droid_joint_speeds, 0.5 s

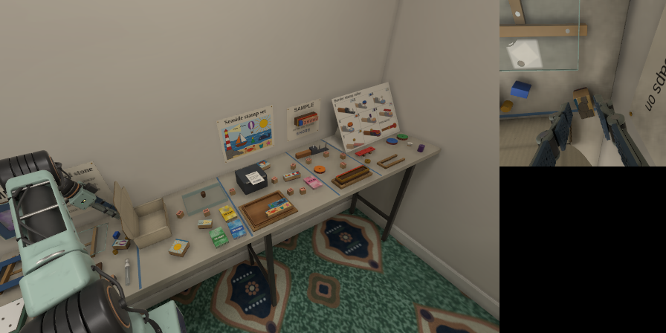R joints -13 66 10 56 -37 65 -69, 686 84 858, 10 -40 -91, 97 24 0, 38. Torso joints 379. Base. Camera -216 -201 1519, 76 -30 -58, -44 -89 -11

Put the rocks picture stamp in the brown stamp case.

[0.01, 0.05, -0.01, -0.01, -0.01, -0.04, 0.00, 0.73, 0.000, 0.000, 0.000, 0.000]
